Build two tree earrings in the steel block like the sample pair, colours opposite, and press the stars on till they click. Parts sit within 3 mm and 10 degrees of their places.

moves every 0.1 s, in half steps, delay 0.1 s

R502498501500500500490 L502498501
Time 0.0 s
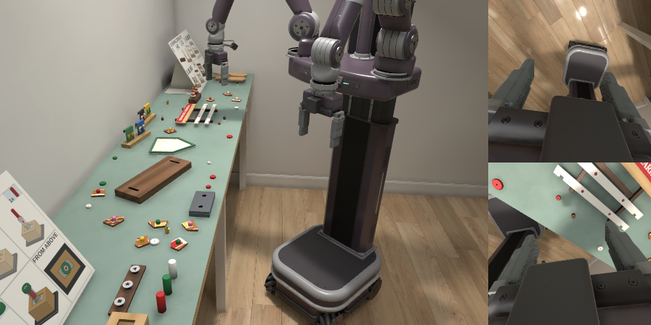C527 R470624675500600500431500573094e505508664 L552612502501600500432500573094e584505538

R504504501500508500500
R507514505500520500480
R509526510500534500500
R512538515500548500474
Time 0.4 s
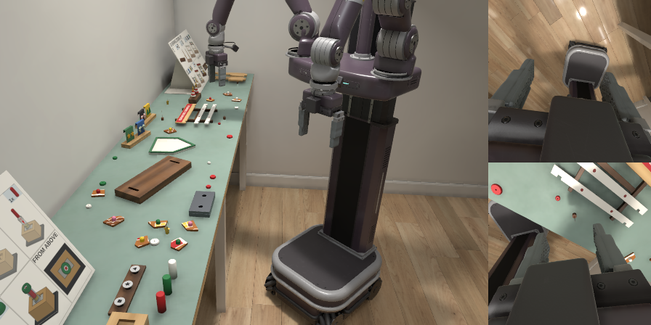C527 R470626675500600500439500580064e504509665 L552612502501600500432500573094e584505538

R515548518500562500500
R517554519502570501491
R517558519502574501500
R517556519499576502500
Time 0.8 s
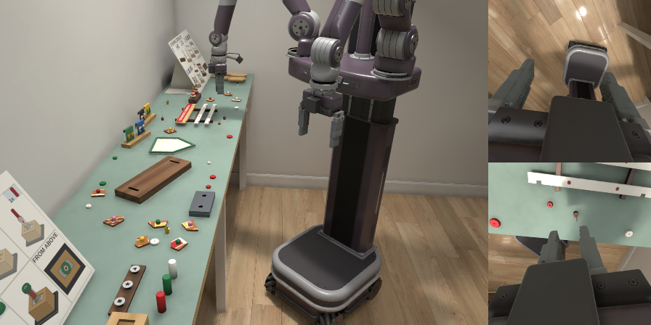C527 R473636679501600500477500597028e500516669 L552612502501600500432500573094e584505538

R515550518499568502500
R514542516502554501500
R510530512502540501500 L504500499
R508518507500528500500
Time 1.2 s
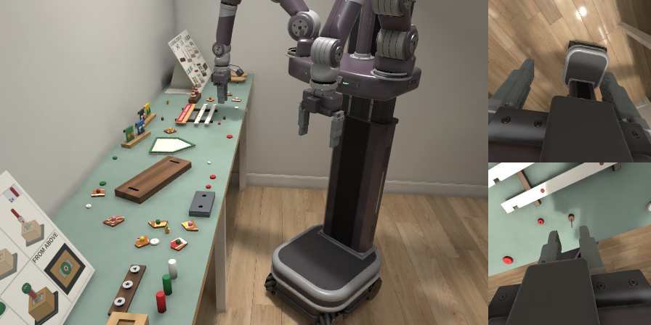C527 R476649683501600500531500595028e497525674 L552612502501600500432500573094e584505538

R505508504500514500500
hold
R503498499
hold
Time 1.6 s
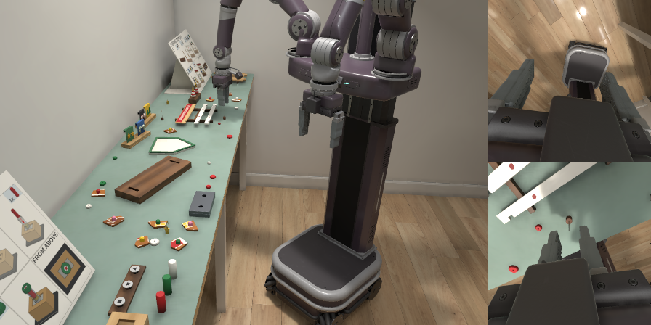C527 R476651684501600500540500592028e496528676 L552612502501600500432500573094e584505538

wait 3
R504496499
hold
R504496501
hold
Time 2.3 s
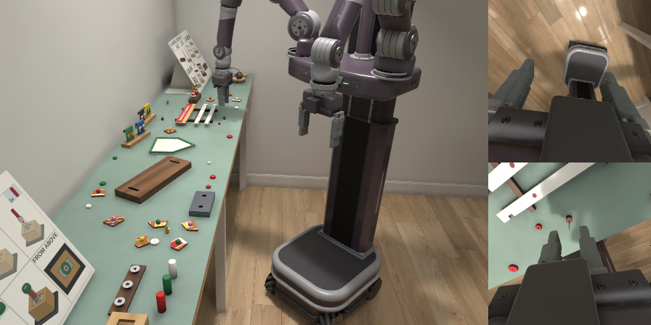C527 R476651684501600500540500592028e496528675 L552612502501600500432500573094e584505538

hold
R503516499
R503536499
R501552498
R500560500 L502498501
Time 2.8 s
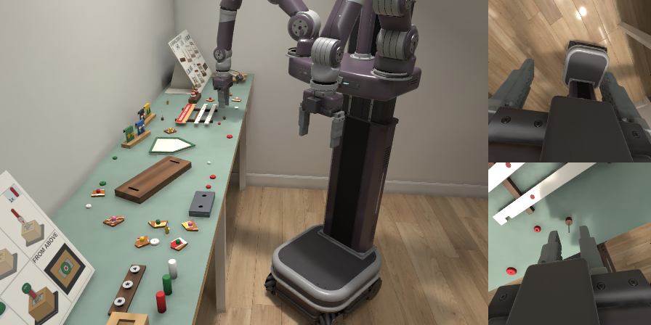C527 R476655684501600500540500592028e495531676 L552612502501600500432500573094e584505538

R502548501501500503500
R503532499
R503516499
R503506499
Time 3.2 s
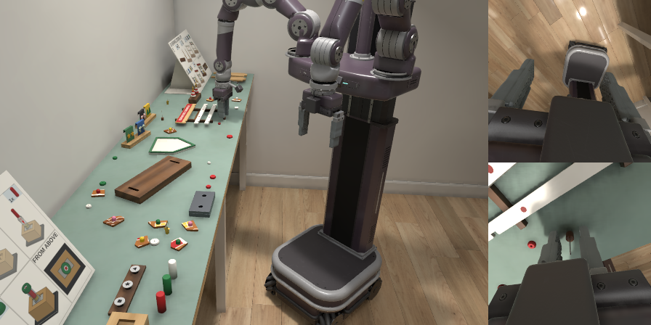C527 R476666684500600500540500592028e492541677 L552612502501600500432500573094e584505538

hold
R502498501500500500494
hold
R502498501500500500494
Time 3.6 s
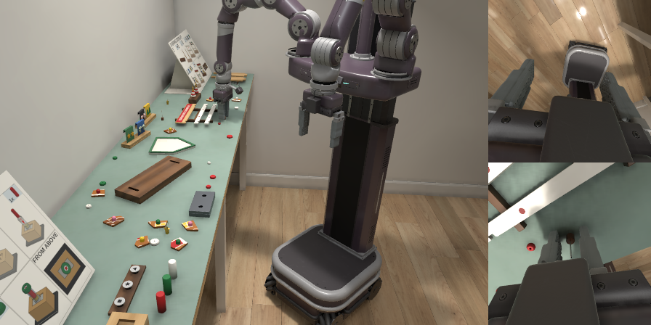C527 R476667684500600500540500592025e491542677 L552612502501600500432500573094e584505538

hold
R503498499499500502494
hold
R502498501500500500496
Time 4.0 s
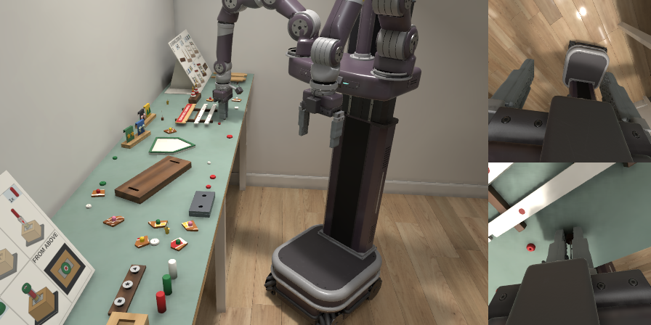C527 R476667683500600500540500592013e491542677 L552612502501600500432500573094e584505538

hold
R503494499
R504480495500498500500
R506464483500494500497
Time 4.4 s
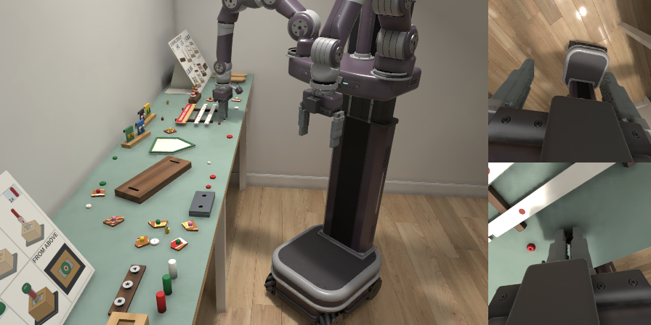C527 R476667683500600500540500592011e491542677 L552612502501600500432500573094e584505538

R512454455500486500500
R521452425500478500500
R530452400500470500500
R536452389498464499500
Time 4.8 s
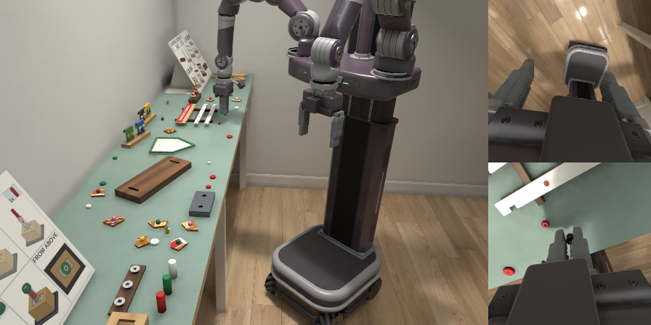C527 R478658674500600501530499595011e493533669 L552612502501600500432501573094e584505538

R541452385498458499497e532454405 Le500498500
R546456385499454497497e550458403 Le500498500
R550456384499452497500e551462406
R552458385500450500500e552460408
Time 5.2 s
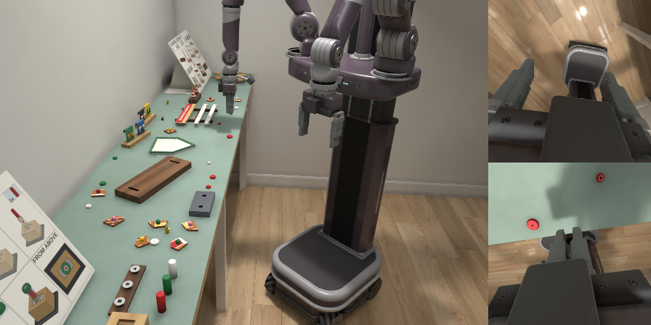C527 R485649652499600500505500600011e499522649 L552612502501600500432501573094e584505538

R553460389500448500500
R554460390498446499500
R561462390498444499500
R565464391499442497500
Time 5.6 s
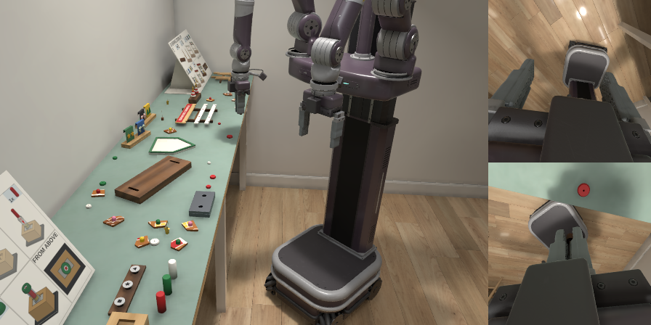C527 R497639624499600501461499592011e512514630 L553612502501600500432500573094e584505538

R566464392499444497500
R567468397499448497500
R561476413499456497500
R550484431496464499500
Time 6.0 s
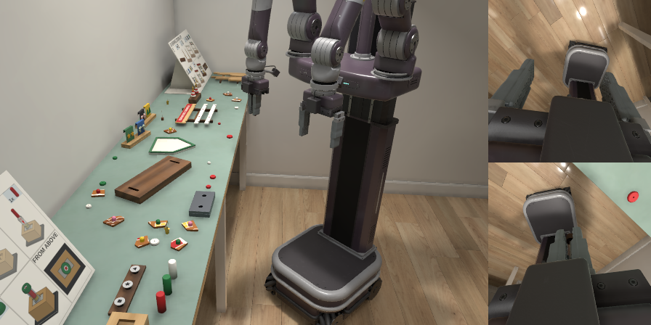C527 R512631600499600501427498568011e526508615 L553612502501600500432500573094e584505538

R535498457496478499500
R518510479499488497500
R508508490
hold
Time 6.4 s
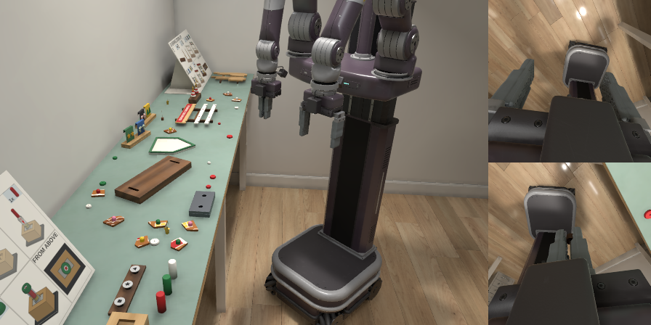C527 R519630590499600500416499554011e532508610 L553612502501600500432500573094e584505538

R501498503498500499500
hold
hold
R502500501
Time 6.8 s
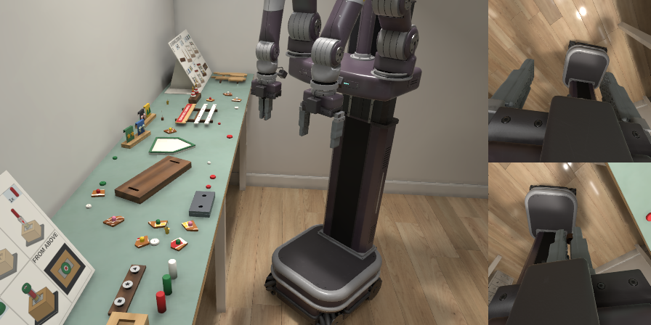C527 R520631589500600500415500553011e532508610 L553612502501600500432500573094e584505538

hold
B503501500
B512505500
B525510500
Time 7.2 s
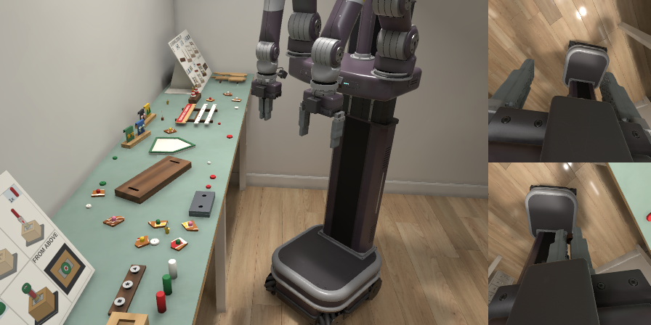C527 R520631589500600500415500553011e532508609 L553612502501600500432500573094e584505537

B537515500
R495502490 B546519500
B553521500
B554522500
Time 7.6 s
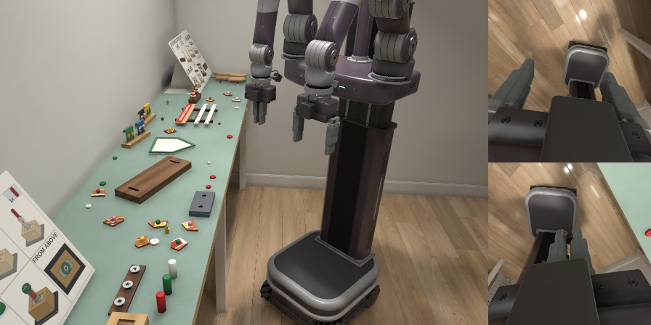C527 R513631574500600499415500553011e525508594 L546612487501600500432501573094e577505522

B554522500
B550520500
B542517500
B532513500
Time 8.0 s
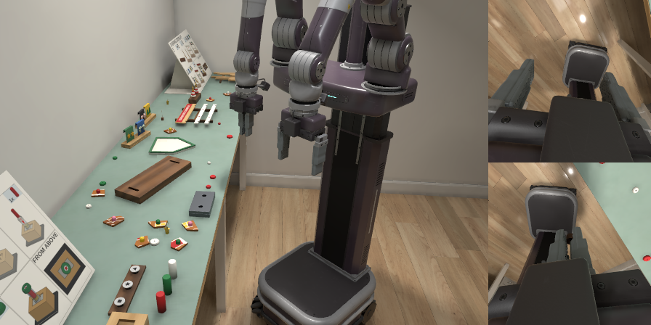C527 R502631550500600500415500553011e514508571 L535613463501600501432500573094e566505500

B519508500
B509503499
B509502492
B519504480
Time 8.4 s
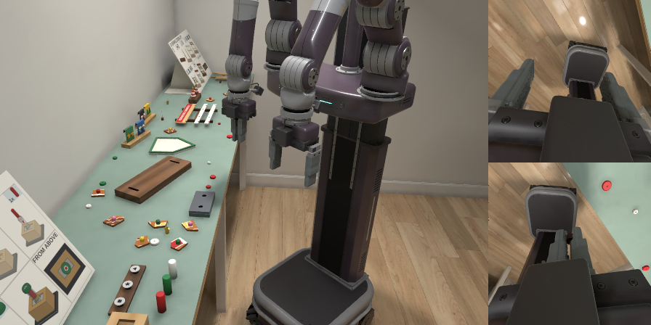C527 R497631541500600500415500553011e510508562 L530613453501600501432500574094e562504490

B533508467
B544510458
B551511451
B554512447
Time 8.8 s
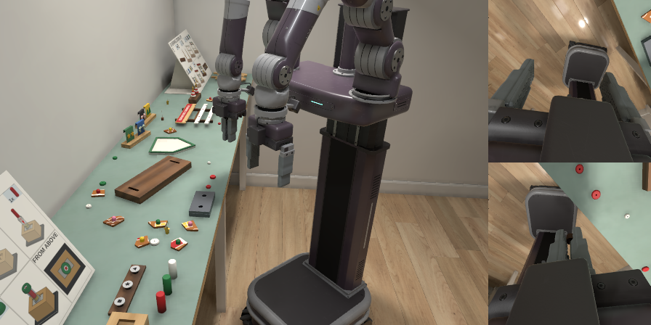C527 R490630540499600499419500559011e501508557 L516611451500600500438501578094e546505481

B553512448
B548510453
B542509459
B531507469
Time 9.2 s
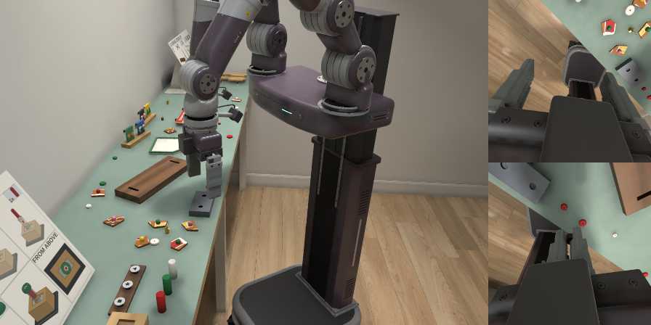C527 R467631533500600500431500572011e485508550 L478613440501600500452500588094e517505468

B517504483
hold
hold
hold
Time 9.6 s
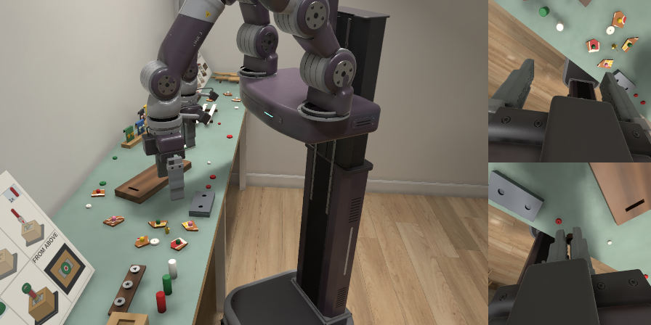C527 R459631532500600500435500576011e478508548 L464613439501600500458500591094e506504464

hold
hold
hold
hold
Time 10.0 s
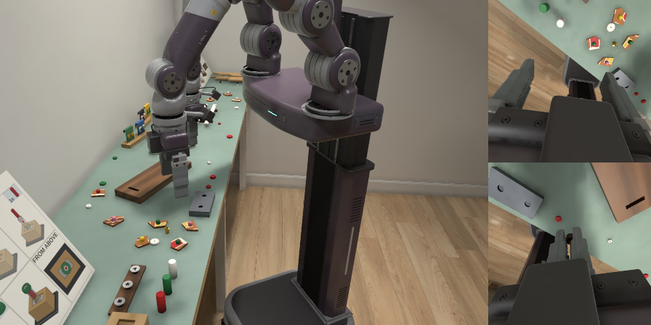C527 R460631533500600500435500576011e478508548 L465612440501600500458500591094e506505464

hold
R508506488500494500500
R511518470500488500500
R514530450500482500500
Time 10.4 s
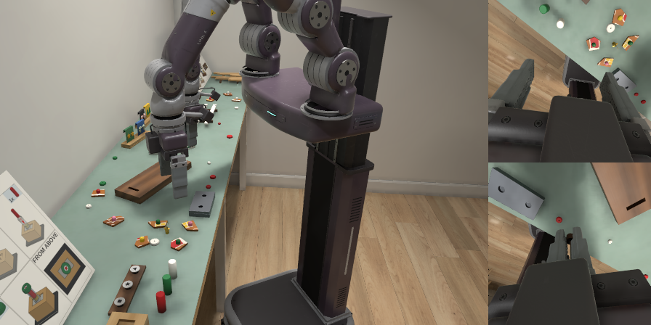C527 R461632531500600500434500575011e478509547 L465612440501600500458500591094e506505464

R518540435500476500500
R523550423498474500500
R525556415498474500500
R527558415498474500500 L502498502
